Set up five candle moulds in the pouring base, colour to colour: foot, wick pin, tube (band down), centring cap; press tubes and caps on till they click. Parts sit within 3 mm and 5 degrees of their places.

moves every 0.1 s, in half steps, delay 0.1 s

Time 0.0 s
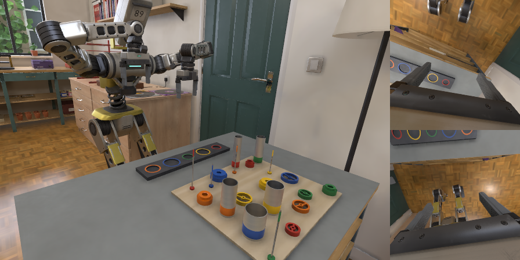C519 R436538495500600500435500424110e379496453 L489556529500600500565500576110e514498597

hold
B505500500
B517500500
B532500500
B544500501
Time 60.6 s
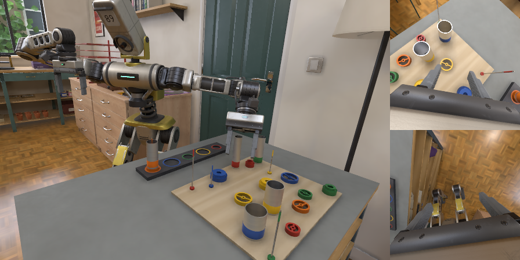C519 R371548484500600500405500531110e309506520 L539577401486582444403500523064e549540504

L604508456493470501500
L599508458494470499500
L587510463494474499500
L576512469494478499500
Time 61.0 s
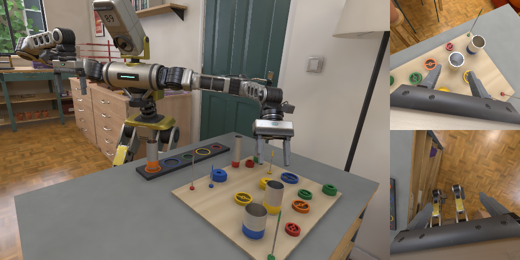C519 R371548484500600500405500531110e309506520 L561579393498579439400499502064e548536497

L564518472496480498500
L555524477496482498500
L545530479496486498500
L538534484498490499500
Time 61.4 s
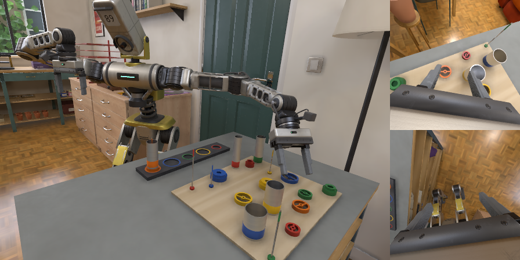C519 R371548484500600500405500531110e309506520 L574584388507577437401500488064e545533489

L528540487498492499500
L519546491498494499500
L511550496498496499500
L507550499
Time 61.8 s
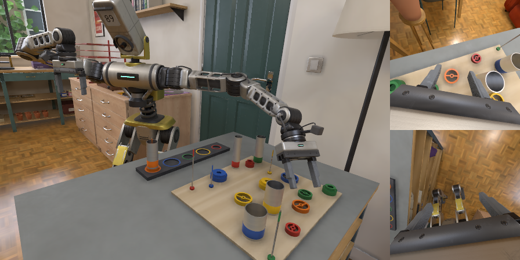C519 R371548484500600500405500531110e309506520 L578594386510577437401500484064e542533483

L503538499
L500522500
L498508499
L500502500
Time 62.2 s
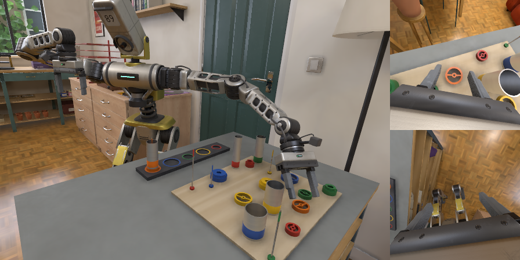C519 R371548484500600500405500531110e309506520 L579600385510576436401500484064e540535481

hold
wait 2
L497508501
L495516502
L497526501
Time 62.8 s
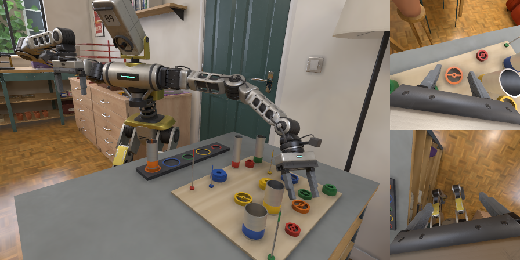C519 R371548484500600500405500531110e309506520 L578601386510577437401500484064e540535481

L500532500
L500528500
L500516500
L500506500
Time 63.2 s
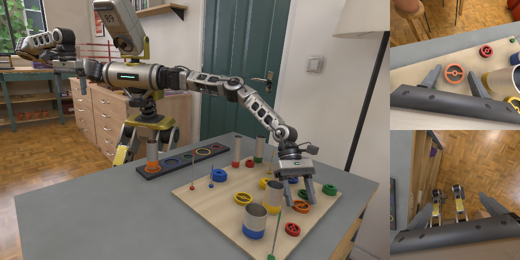C519 R371548484500600500405500531110e309506520 L578607386510577436401500484064e539538479

hold
hold
L500500500500500500460
L500500500500500500460
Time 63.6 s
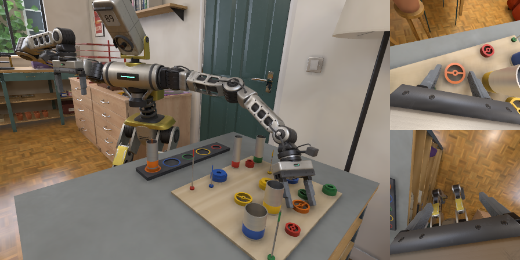C519 R371548484500600500405500531110e309506520 L578607386510576436401500484061e539538479

L500500500500500500460
L500500500500500500490
L500500500500500500490
L500500500500500500490
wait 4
L500492500
L500478500
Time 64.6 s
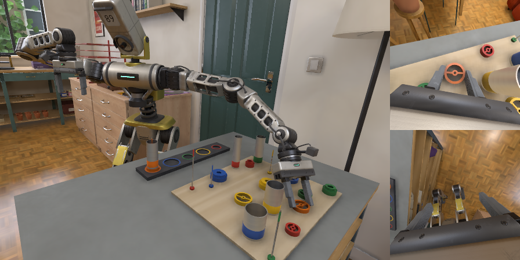C519 R371548484500600500405500531110e309506520 L578607386510576436401500484046e539537479

L499460502
L499444502
L495440502500502500500
L491442505500504500500
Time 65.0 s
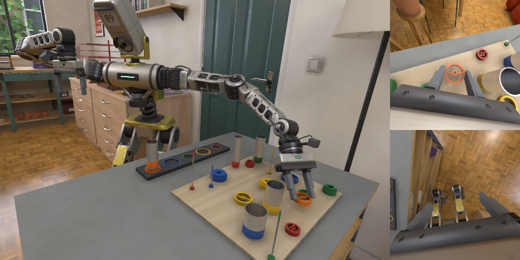C519 R371548484500600500405500531110e309506520 L578597386510576436401500484046e542534484

L483448508500506500500
L474454512502510501500
L462460516500514500500
L453464520500518500500
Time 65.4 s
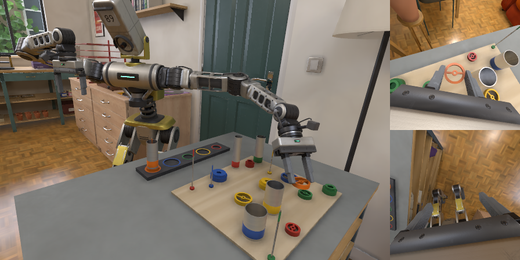C519 R371548484500600500405500531110e309506520 L573586388507577436401500490046e546534492

L446470526500520500500
L438476529500522500500
L428480533499526502500
L419482537501530503500
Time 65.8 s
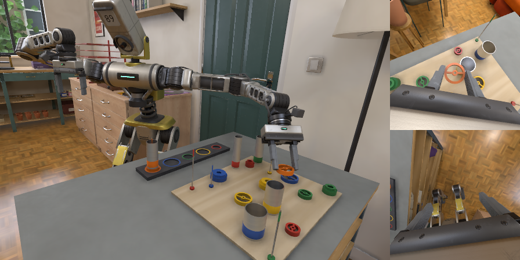C519 R371548484500600500405500531110e309506520 L560580394497576436400501506046e549537502

L412484543502534501500
L404486546500538500500e505520537
L400486549499538502500e503524532
L399484548501538503500
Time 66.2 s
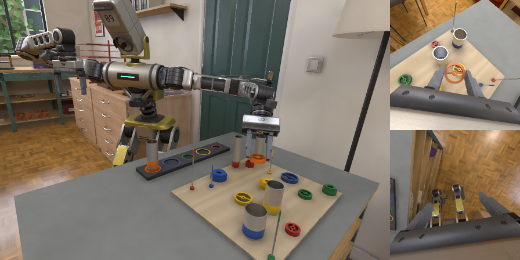C519 R371548484500600500405500531110e309506520 L541576403480576438405501531046e550541510

L400484549502538501500
L400484549502538501500
L400484551502538501500e500508513
L400486551502538501500e499508502
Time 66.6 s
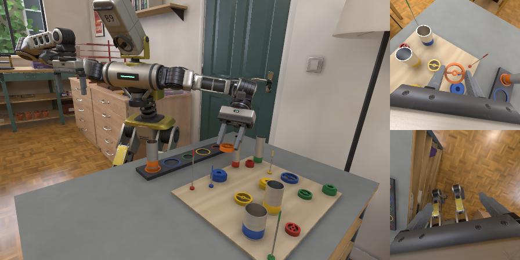C519 R371548484500600500405500531110e309506520 L519572414464577447417501556046e550542514

L401484551501538503500e500504500
L401484551499538502500e499498493
L402484550500538500500e500496487
L404484550502538501500
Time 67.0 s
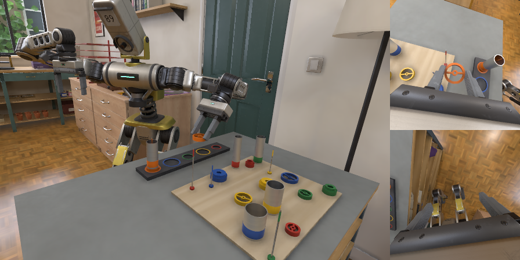C519 R371548484500600500405500531110e309506520 L497568426450577459437501578046e550542513

L409484550502536501500
L415488547499534502500
L430498538499528502500
L448506527500520500500
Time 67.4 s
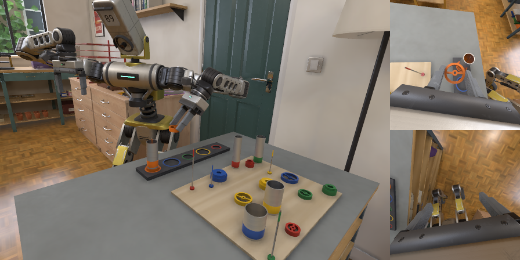C519 R371548484500600500405500531110e309506520 L477566436441577474460500591046e550540508

L470510517502512501500
L488512508
L497508501
hold
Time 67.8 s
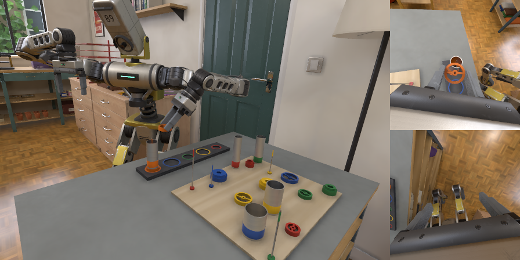C519 R371548484500600500405500531110e309506520 L471568439439576479467499594046e550539506

hold
hold
hold
L490502498
L476504495
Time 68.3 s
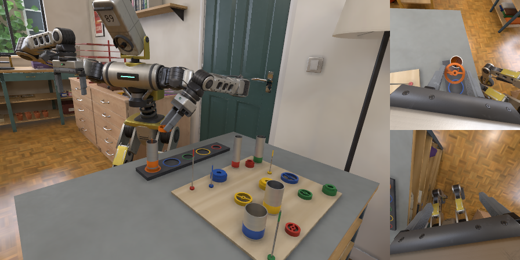C519 R371548484500600500405500531110e309506520 L471568439439577479466500594046e550538506

L460508491
L452512489
L460522491
L474532495
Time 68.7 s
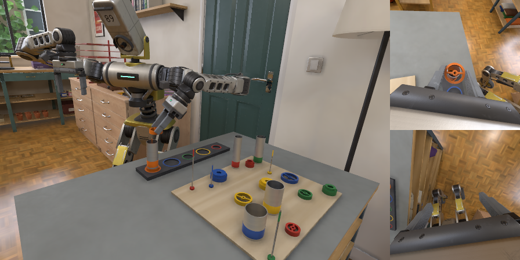C519 R371548484500600500405500531110e309506520 L462571437439577479466499594046e548535498

L487532499
L496528500
L500522500
L500518500
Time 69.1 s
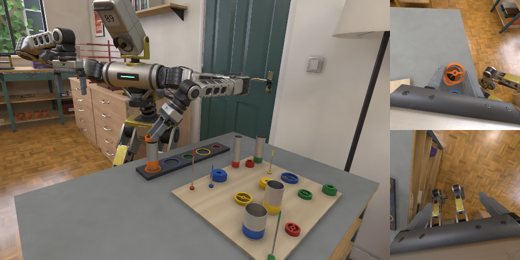C519 R371548484500600500405500531110e309506520 L460578437439576479467499594046e547534496

L501516498
L500518500
L502522501
L502530501501500498500
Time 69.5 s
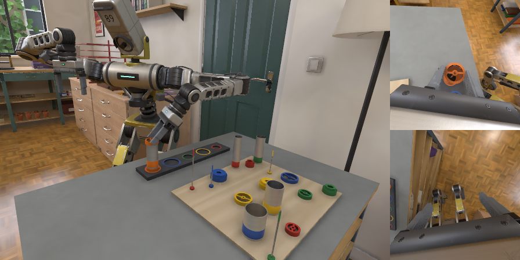C519 R371548485500600500405500531110e309506520 L460580436438576478466500594046e548534497

L502530501
hold
hold
hold
L500516500
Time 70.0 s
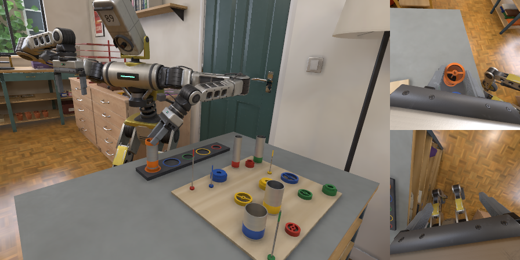C519 R371548485500600500405500531110e309506520 L460580436438575477467501594046e548535497

L500506500504500495517
L500504500
L500500500
L500498500501500498500
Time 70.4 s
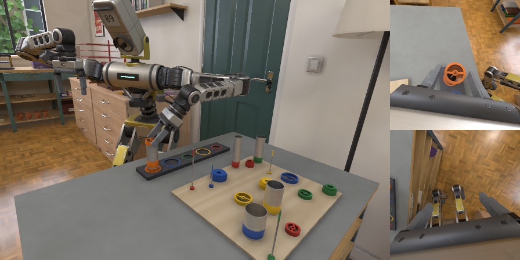C519 R371548484500600500405500531110e309506520 L460580436439576478467500594063e548535496

L500496500
L500490500
L502480501
L503470499
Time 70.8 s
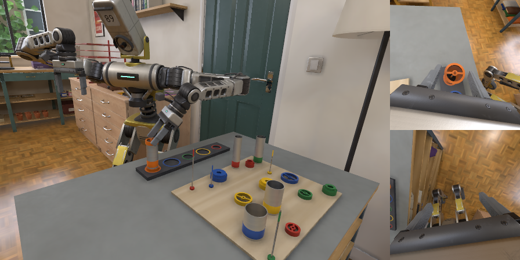C519 R371548484500600500405500531110e309506520 L460578437439577479467500594063e548534496

L505466498501498498500
L520478496503494493500
L536492493505492489500
L557508487508486484500
